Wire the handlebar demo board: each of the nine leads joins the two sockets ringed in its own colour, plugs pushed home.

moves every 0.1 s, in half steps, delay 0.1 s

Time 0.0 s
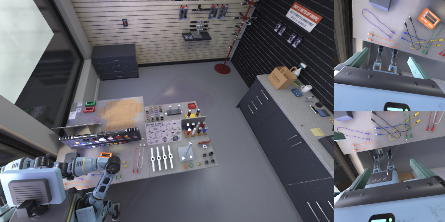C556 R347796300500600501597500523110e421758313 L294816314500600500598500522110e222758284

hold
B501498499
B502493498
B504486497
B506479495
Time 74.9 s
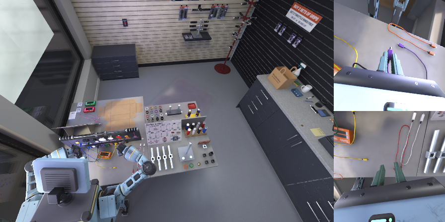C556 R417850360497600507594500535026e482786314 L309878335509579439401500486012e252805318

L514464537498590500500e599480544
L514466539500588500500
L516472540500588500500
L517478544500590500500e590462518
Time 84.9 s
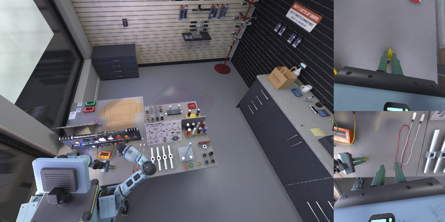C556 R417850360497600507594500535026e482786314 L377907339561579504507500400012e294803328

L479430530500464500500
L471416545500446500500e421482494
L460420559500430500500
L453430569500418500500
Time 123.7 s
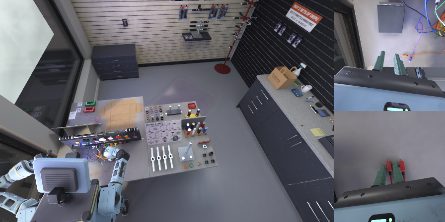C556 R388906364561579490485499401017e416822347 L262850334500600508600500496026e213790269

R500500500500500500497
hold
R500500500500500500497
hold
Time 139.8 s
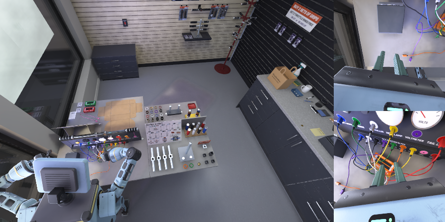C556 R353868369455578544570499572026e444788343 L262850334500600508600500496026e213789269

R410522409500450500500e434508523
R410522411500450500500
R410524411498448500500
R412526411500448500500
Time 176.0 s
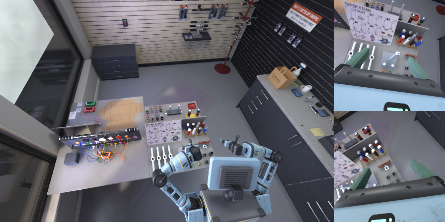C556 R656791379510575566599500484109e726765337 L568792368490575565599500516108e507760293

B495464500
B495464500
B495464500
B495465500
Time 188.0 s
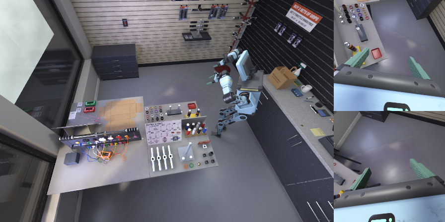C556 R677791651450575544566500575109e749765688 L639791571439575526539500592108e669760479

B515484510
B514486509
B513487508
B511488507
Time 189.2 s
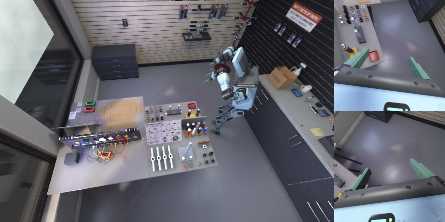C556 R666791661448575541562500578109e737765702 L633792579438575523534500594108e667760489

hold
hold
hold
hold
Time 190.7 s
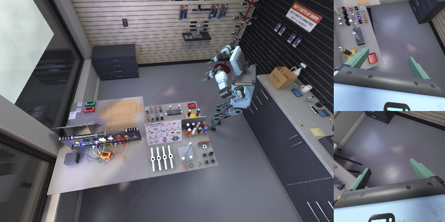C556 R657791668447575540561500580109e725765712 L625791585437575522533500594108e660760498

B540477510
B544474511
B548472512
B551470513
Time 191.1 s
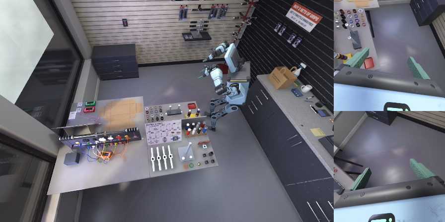C556 R641791681446575538558500581109e707765727 L612791597437575520530500595108e649760511

B554469514
B557467514
B559466515
B561465516
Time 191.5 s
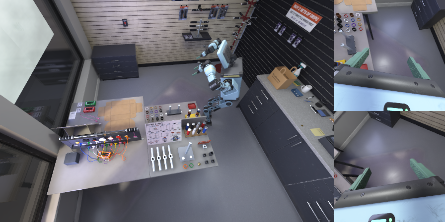C556 R616791699444575536554500584109e682765746 L591791614436575517525500597108e634760528

B563464516
B564463516
B564463516
B564463516
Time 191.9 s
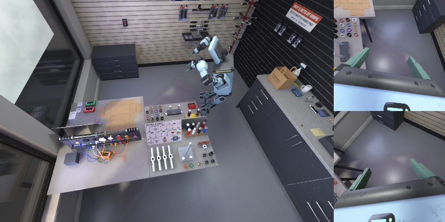C556 R593791713443575533550500586109e653765766 L571791627435575514521500598108e616760545

B564463516
B563463516
B562464516
B560465515
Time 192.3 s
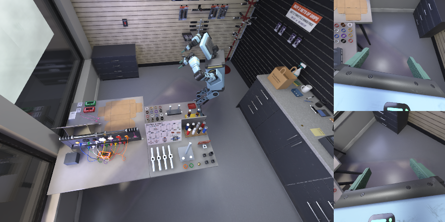C556 R566791729441575530546500589109e624765785 L548792642435575511516500599108e597760563

B558466514
B555468514
B553470514
B550471513
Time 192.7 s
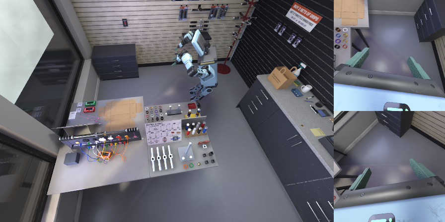C556 R541791743440575528542500591109e597765800 L527792655434575508512500599108e580760577

B546473511
B541476510
B537478509
B533481509
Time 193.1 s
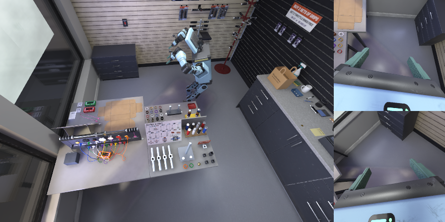C556 R521791752439575526539500592109e577765811 L510792664434575506509500600108e566760587

B528483508
B523486506
B518489504
B513493503
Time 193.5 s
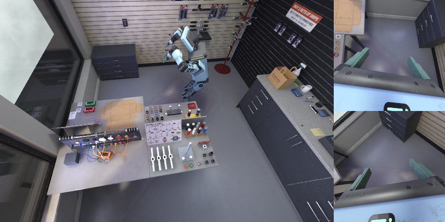C556 R509791757438575524537500593109e564765817 L500792669434575504507500600108e558760593

B508496502
hold
B502499501
B505498502
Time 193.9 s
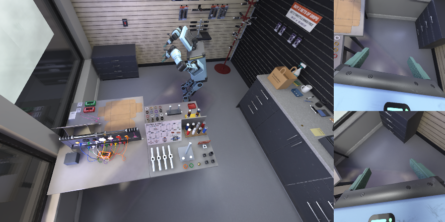C556 R506791758438575524537500593109e562765818 L497792670434575504506500600108e557760594

B509497504
B513496506
B516495507
B520494508
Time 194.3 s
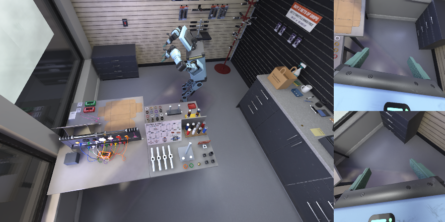C556 R501791758438575523536500593109e555765819 L494792670434575503505500600108e553760595

B523494510
B526493512
B529491513
B532490514
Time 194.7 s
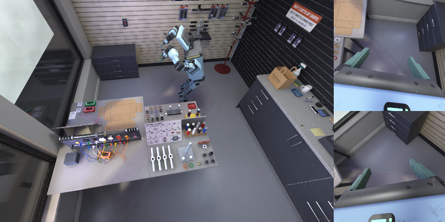C556 R488791758437575521532500595109e541765820 L484791669434575501501500600108e546760596

B536490515
B539489516
B541488518
B544488520
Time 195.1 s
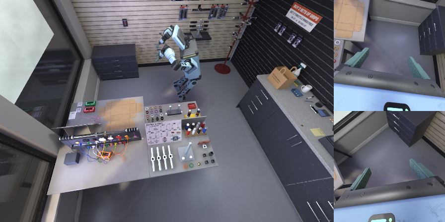C556 R472791757436575519528500596109e519765821 L472791668434575498497500600108e536760598

B547487521
B550486521
B552485522
B555485524
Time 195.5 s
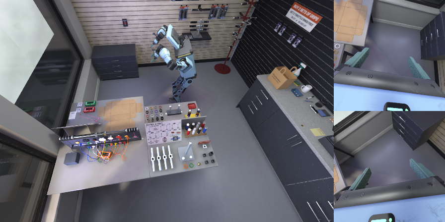C556 R449791754435575515522500597109e491765821 L454791665434575494491500600108e522760600

B557484525
B559483526
B561483527
B564483528
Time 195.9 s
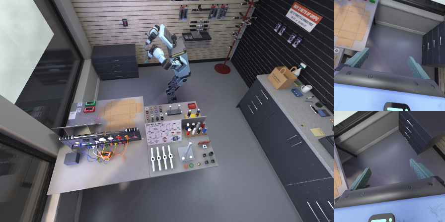C556 R421791749434575510515500599109e457765819 L433791661435575489483500599108e505760600

B566482528
B567482529
B568481530
B569481530
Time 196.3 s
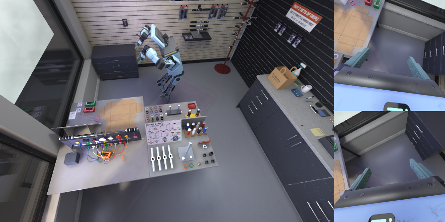C556 R389791740434575504506500600109e419765813 L409792654436575483475500597108e486761599

B571481530
B572481531
B573480532
B573480532
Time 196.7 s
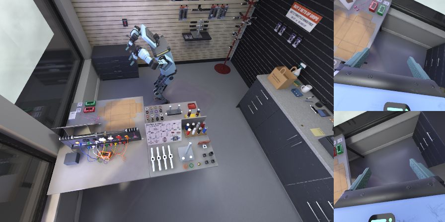C556 R357791728434575498497500600109e380765803 L385791643438575477466500594108e466761597

B574480532
B574480532
B575480533
B575480533
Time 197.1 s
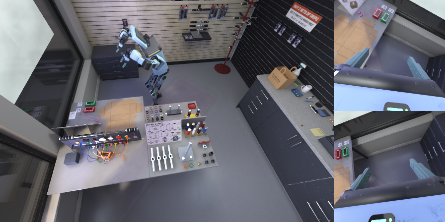C556 R320791710434575490486500599109e340765789 L357791629441575471456500590108e446760592

B575480532
B574480532
B574480532
B573480532
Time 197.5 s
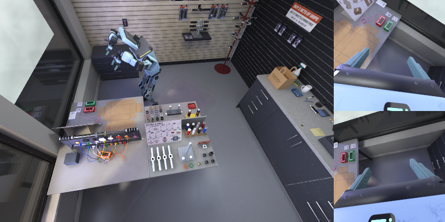C556 R290791690436575484476500597109e301765771 L334791613444575465447500585108e426760585

B572480532
B571480531
B571481531
B570481530
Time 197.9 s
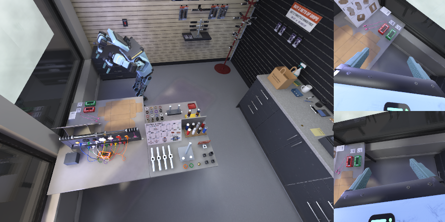C556 R265791671437575479469500595109e266765750 L316791599447575461440500580108e408760577

B568481529
B566482529
B565482528
B563483528
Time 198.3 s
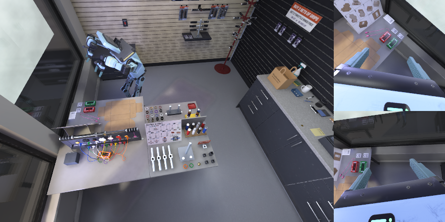C556 R241791649439575473460500592109e235765728 L297792581451575456434500575108e391760568

B561483527
B559484526
B557484524
B554485523
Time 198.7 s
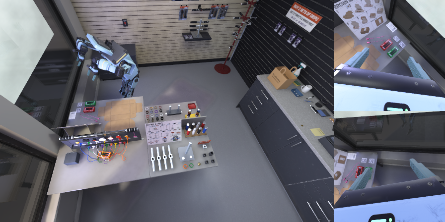C556 R221791627442575469453500588109e209765706 L283792564454575452428500569108e377760558

B551485522
B549486522
B547487521
B544488519
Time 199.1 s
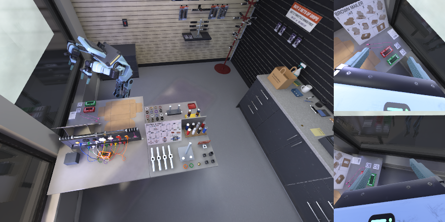C556 R203791605444575464447500585109e188765686 L270791547458575449423500564108e366760550

B541488517
B538489516
B535490516
B532491514
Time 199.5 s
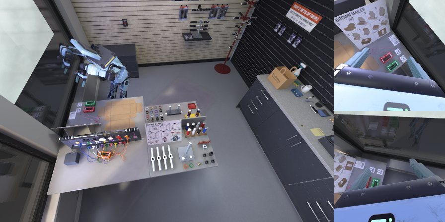C556 R192791590446575462442500582109e174765669 L262792534461575447420500560108e358760542

B528492512
B525493511
B522493510
B519494508
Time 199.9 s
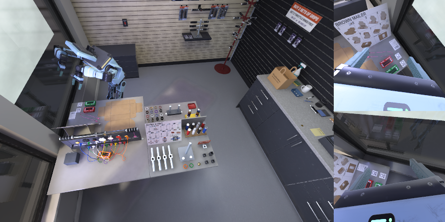C556 R186791579447575460440500580109e164765658 L257792526462575446418500557108e353760537

B515495507
B512497505
B508498504
B505499502
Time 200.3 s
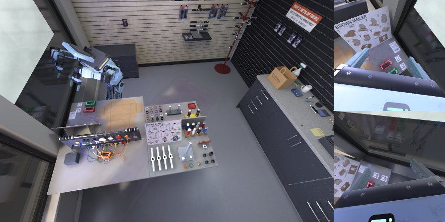C556 R183791574448575459438500579109e160765652 L255792522463575445417500556108e350760535

hold
hold
hold
hold
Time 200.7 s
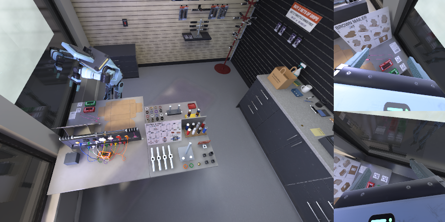C556 R182791573448575459438500579109e159765652 L255792522463575445417500555108e350760534

hold
L505528491500484500489
L514560482502466500465
L521594474502448498500
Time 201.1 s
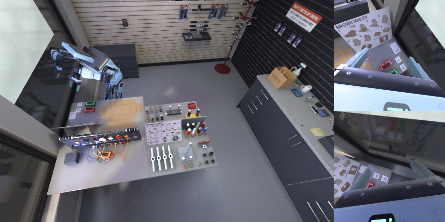C556 R183791573448575459438500579109e159765652 L256796521468575442413500549101e348761533

L527612467502436498460e450516483
L530624465502432500474e442524482
L533622466502430500473
L535624468502430500500
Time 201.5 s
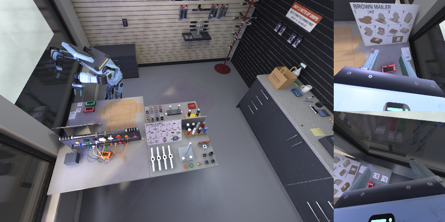C556 R182791573448575459438500579109e159765652 L262823513502577436400500498039e336767529

L533622470502432500489
L535622470502432500500
L535620472500432502500
L537620472500432502500e462572486
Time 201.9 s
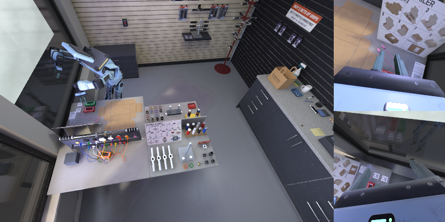C556 R182791573448575459438500579109e159765652 L269846507529577444411501454028e325781525

L537620474502432502500e465574490
L535620474502432502500
L533616474500436502497
L528594479500448502500
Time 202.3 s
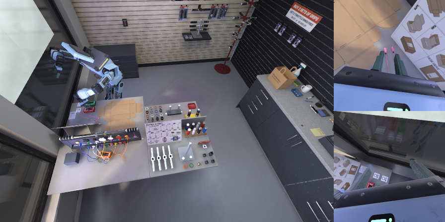C556 R182791573448575459438500579109e159765652 L276872501552578466445501417027e318798523

L522568484500462502500
L521544490498480502500
L521530492
L517518494500500500500
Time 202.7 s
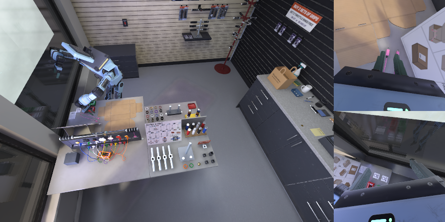C556 R182791573448575459438500579109e159765652 L282886498558579479466500406025e318806523

L513512495
hold
hold
hold
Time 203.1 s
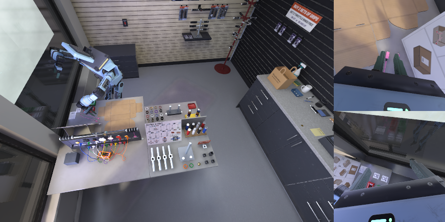C556 R182791573448575459438500579109e159765652 L284888497558579479466500406025e319807523

hold
hold
L498500502
hold
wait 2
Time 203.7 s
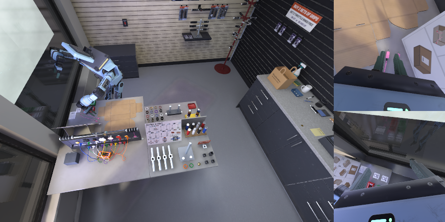C556 R182791573448575459438500579109e159765652 L284888497558579479466500406025e318807523

L502524500
L504550498
L504576498500502500500
L504584496
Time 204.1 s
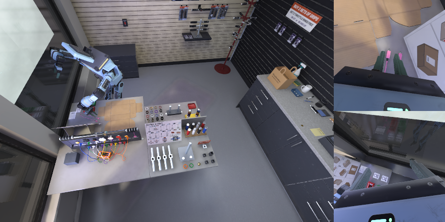C556 R182791573448575459438500579109e159765652 L284897497558579479466500406025e316813524

L506566497
L508534497
L506514497498502502500
L504508500
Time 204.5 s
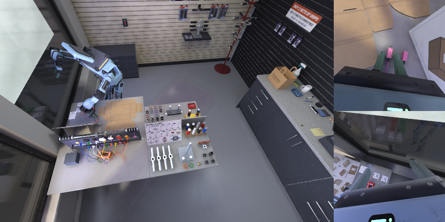C556 R182791573448575459438500579109e159765652 L285907497557579478465500406025e315819525

L502504500
L502504500
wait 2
L504502498
L508502497500500500475
L508500497
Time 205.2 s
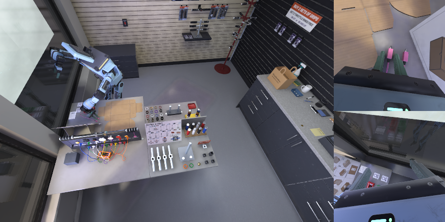C556 R182791573448575459438500579109e159765652 L286907497557579478465499406025e316819525

hold
hold
L500498498
L500478500
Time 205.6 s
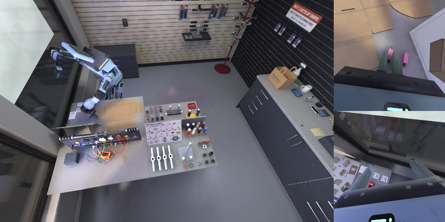C556 R183791573448575459438500579109e159765652 L287907496557579478465499406012e316819525

L500454500
L500424500500502500500
L498404500500506498500e519434490
L498388500500512496500
